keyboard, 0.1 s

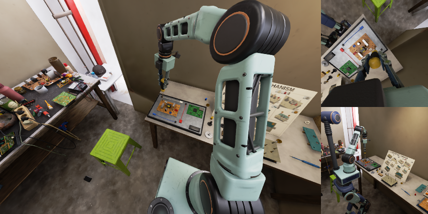R 16 459 527, -3 100 -2, -69 -1 72, 31. Base. Camera 1463, 0 80 60, 100 0 0

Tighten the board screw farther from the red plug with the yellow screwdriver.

> a1 e12 x8
